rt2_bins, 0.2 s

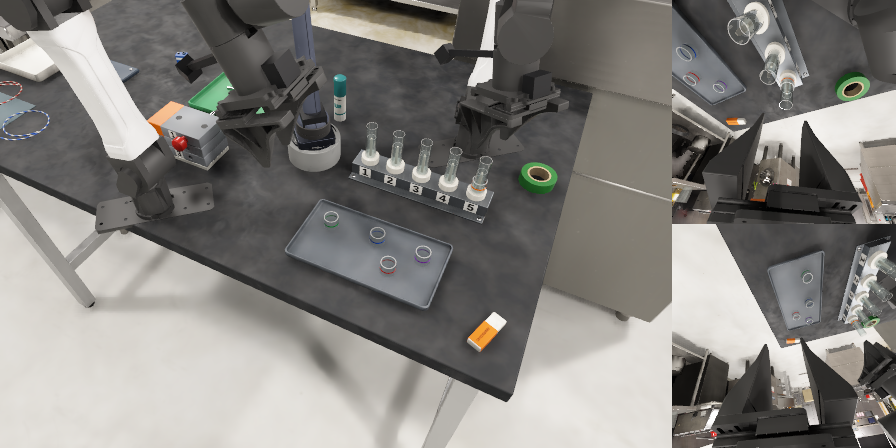R 221 -95 218, 25 35 -90, -72 69 7, 42. L 196 233 147, 30 5 -95, -19 98 -1, 50. Camera 682 -129 603, -63 16 -76, 25 97 -1

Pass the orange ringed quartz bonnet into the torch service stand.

0 128 128 128 128 128 128 113 123 127 143 127 126 127 87
